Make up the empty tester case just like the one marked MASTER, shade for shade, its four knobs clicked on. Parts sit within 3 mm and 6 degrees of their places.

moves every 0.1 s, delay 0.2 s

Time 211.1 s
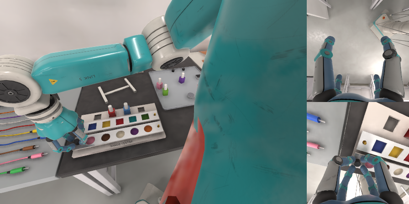C544 R443584294502600501597499475022t500483623i518500623m500518623r483500623e508526324 L383463171501600500552500586126t500573623i573500623m500427623r427500623e418438115 E440545

R503484501t500499500
R510483504500501500500
R522487511500502500500e517495520
R535493517500503500500e529496526
R544497521500503500500e540500526
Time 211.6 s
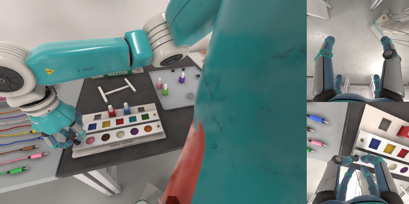C544 R445578295501600501597499475023t500481623i518500623m500518623r482500623e509525327 L383463171501600500552500586126t500573623i573500623m500427623r427500623e418438115 E440545

R548499523500503500500e547500523
R549499524500503500500
R548500524500503500500
R548502524500503500500
R548501524500503500500
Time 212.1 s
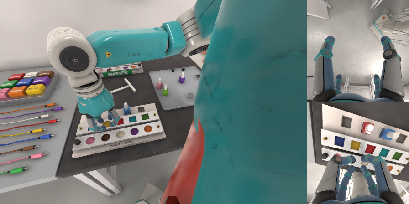C544 R468577306501600501595500469024t500481623i518500623m500518623r481500623e531524340 L383463171501600500552500586126t500573623i573500623m500427623r427500623e418438115 E440545

R548501523500503500500
R548502523500503500500
R548502523499503500500
R548502524499503500500
R547502524500503500500
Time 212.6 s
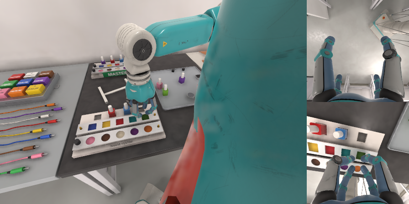C544 R494578319500600501593500464024t500481623i518500623m500518623r481500623e560515347 L383463171501600500552500586126t500573623i573500623m500427623r427500623e418438115 E440545

R547502524500504500500e542466499
R547502523500504500500e539464497
R548502523500503500500
R547502524500503500500
R547502524500503500500
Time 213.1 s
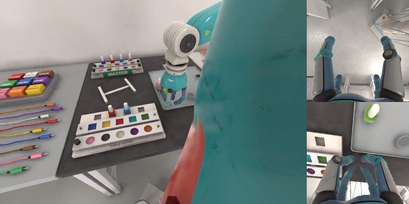C544 R521580331500600500590500457024t500481623i518500623m500518623r481500623e584495348 L383463171501600500552500586126t500573623i573500623m500427623r427500623e418438115 E440545

R547502524500503500500
R547503524500503500500
R547503524500504500500
R548503524500504500500
R547503524500503500500
